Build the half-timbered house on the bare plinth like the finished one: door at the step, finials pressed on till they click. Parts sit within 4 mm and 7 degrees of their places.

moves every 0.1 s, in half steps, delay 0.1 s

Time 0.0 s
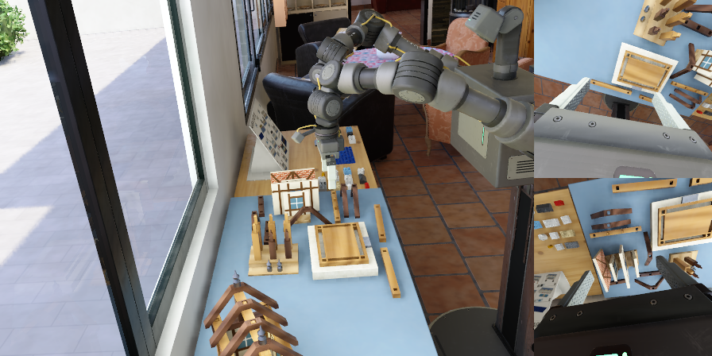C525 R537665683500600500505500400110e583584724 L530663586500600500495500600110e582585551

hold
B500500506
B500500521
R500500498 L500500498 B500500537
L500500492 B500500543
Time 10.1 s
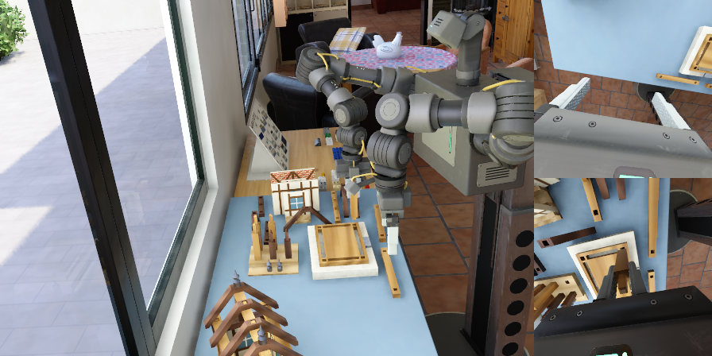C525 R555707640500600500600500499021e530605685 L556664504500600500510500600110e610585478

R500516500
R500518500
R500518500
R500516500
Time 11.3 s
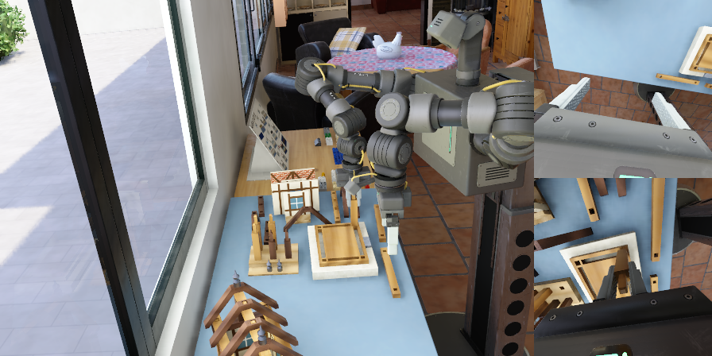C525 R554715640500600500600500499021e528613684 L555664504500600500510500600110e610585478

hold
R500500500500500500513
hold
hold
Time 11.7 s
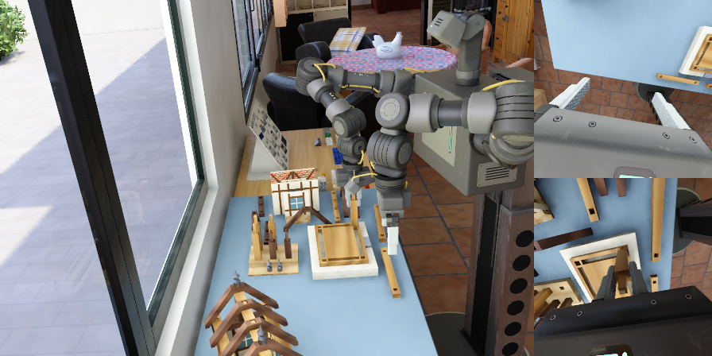C525 R554715640500600500600500499031e528613684 L556664504500600500510500600110e610585478

hold
R500490500
R500470500
R500444502e518442506
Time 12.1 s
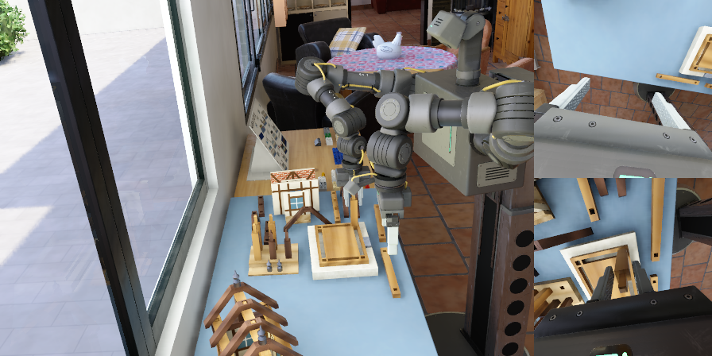C525 R554714640500600500600500499034e528612684 L555664504500600500510500600110e610585478

R498418502
R489410507500502500500
R475420514500504500500
R454444526500508500500
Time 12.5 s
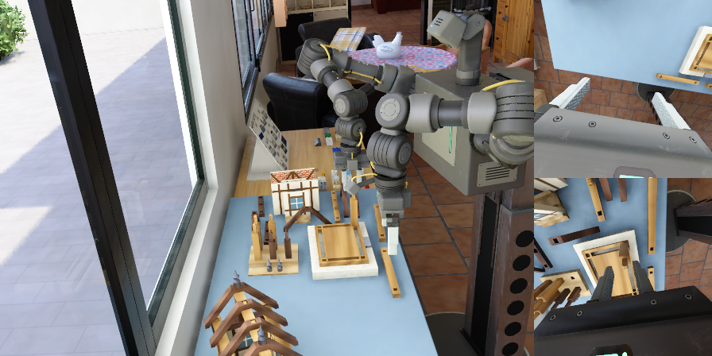C525 R553698641500600500600500498034e532598688 L556664504500600500510500600110e610585478

R429470536500512500500
R414492545500514500500
R406504548500514500500e507516557
R405510550500516500500e508512547
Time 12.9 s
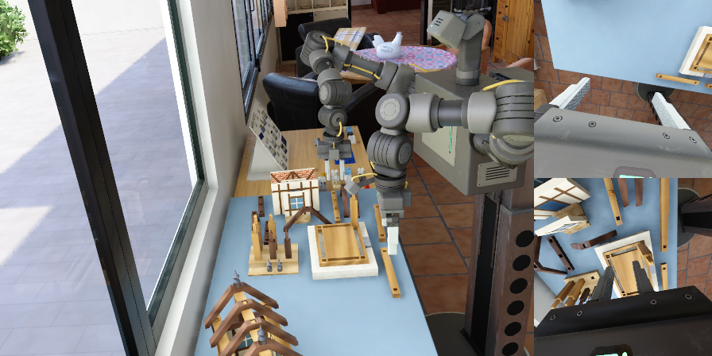C525 R538692648500600499599500490034e536595702 L555664504500600500510500600110e610585478

R403510550502516500500e505516539
R406512548502516500500e501518530
R406514548500516502500
R408522548500516502500
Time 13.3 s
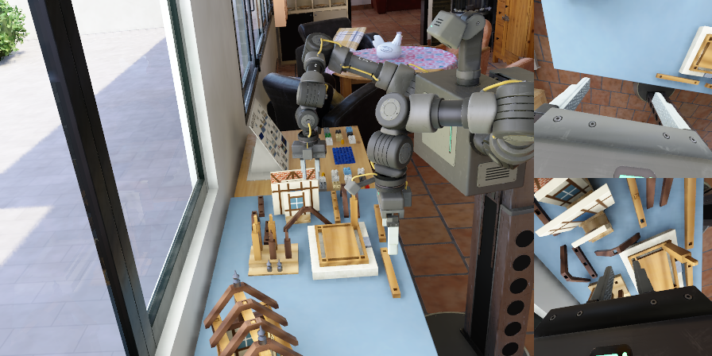C525 R519695658501600500598499479034e537598710 L556664504500600500510500600110e610585478

R408528548500516502500
R416532543500514502500
R425534538502512502500
R441530529502510500500e486540497
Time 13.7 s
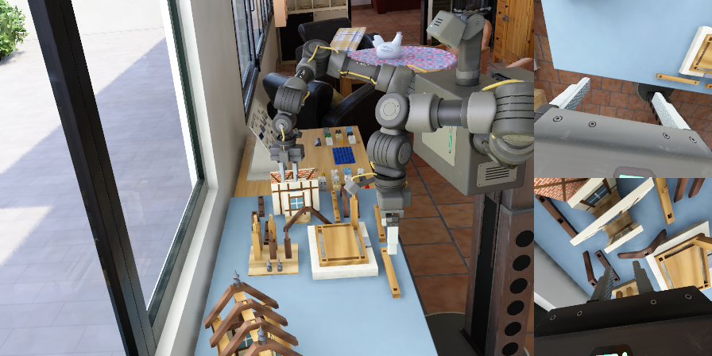C525 R501700667500600499595499468034e535604712 L555664504500600500510500600110e610585478

R458522520500508500500
R473514514
R487506507
R496502500
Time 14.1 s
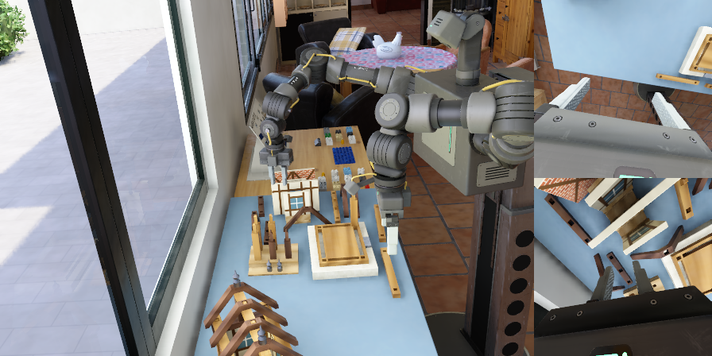C525 R492704671501600499593499464034e533610711 L555664504500600500510500600110e610585478

R500500498
hold
hold
hold
B500500504
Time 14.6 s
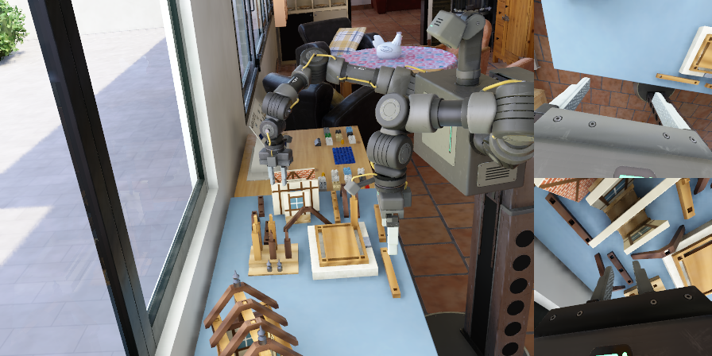C525 R492705671500600500593500464034e533611711 L555664504500600500510500600110e610585478

B500500517
R500500498 L502500498 B500500536
B500500553
R501498492 L505502493 B500500563
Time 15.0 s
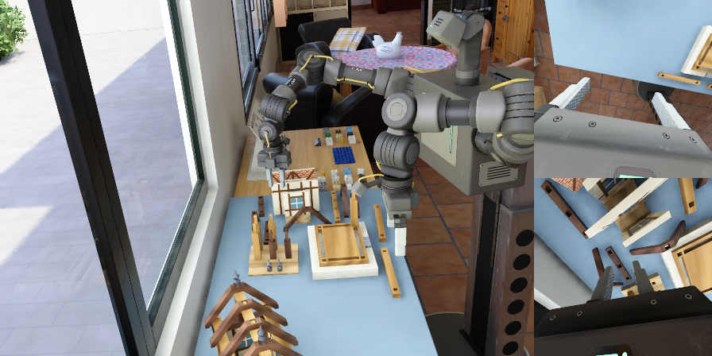C525 R490705665500600499595499469034e529611706 L561664501500600500505500600110e617585476

B500500567
B500500564
B500500554
B500500540
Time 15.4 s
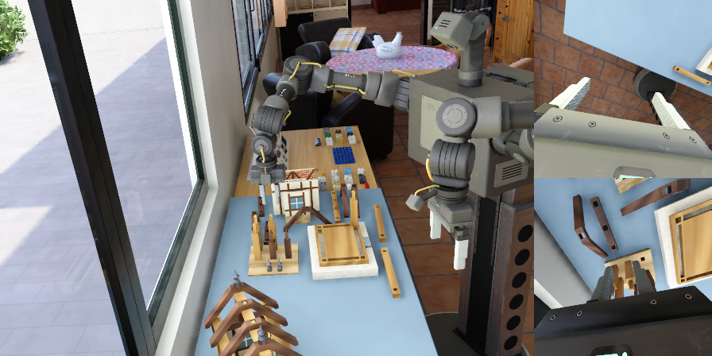C525 R485704633500600500599500487034e515611682 L585664485500600501487499599110e645586473

L497498503 B500500522
R499500504
R498500506 L496500505
hold
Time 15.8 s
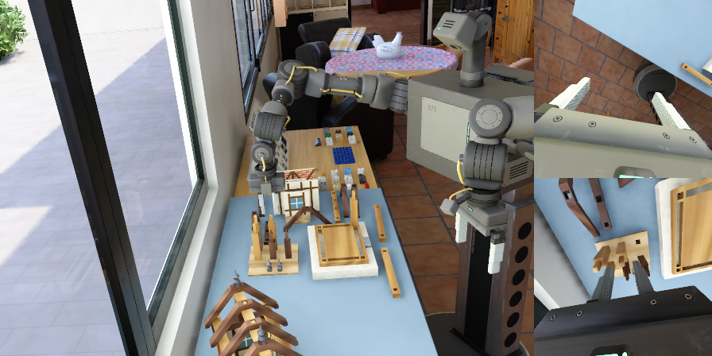C525 R485704621500600500600500494034e511611671 L596664481500600501479499598110e656585473

R501500503
L501500498
hold
hold
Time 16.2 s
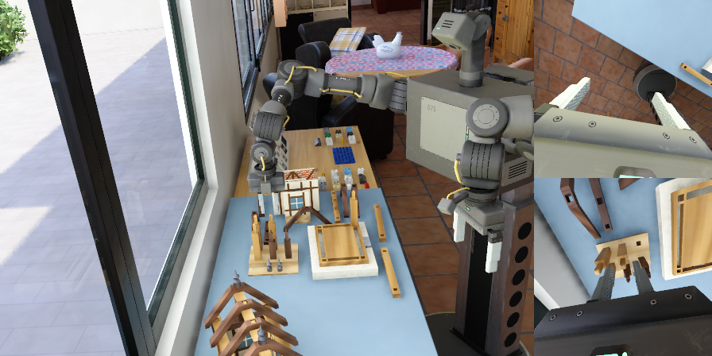C525 R484705622500600500600500494034e511611672 L595664482500600500479500598110e655585473

hold
R500512500
R502526496
R502542496
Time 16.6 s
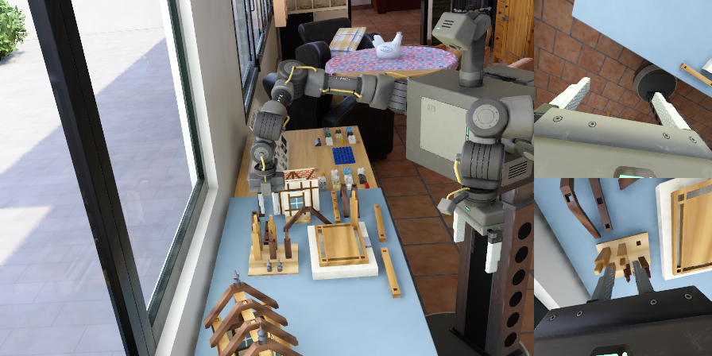C525 R484705622500600500600500494034e511611672 L595664482500600500479500598110e655585473

R499550497
R500556500
R499552502
R502540501
